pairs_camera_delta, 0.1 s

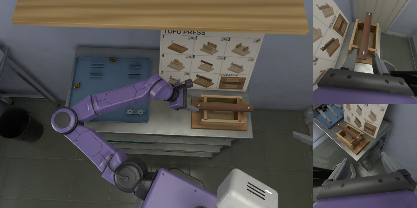R 545 78 863, -55 -27 79, 69 -68 25, 94. L 156 -5 961, 75 26 61, -5 94 -34, 47. Base. Camera 1048, -1 -35 -94

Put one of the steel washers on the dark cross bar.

R: position x=+0 y=+0 z=+0 rotation rx=+0.0 ry=+0.1 rz=+0.0 | L: position x=-63 y=+5 z=+17 rotation rx=-0.2 ry=-0.6 rz=+0.5 | base forward=+0 left=+0 turn_left=+0.0
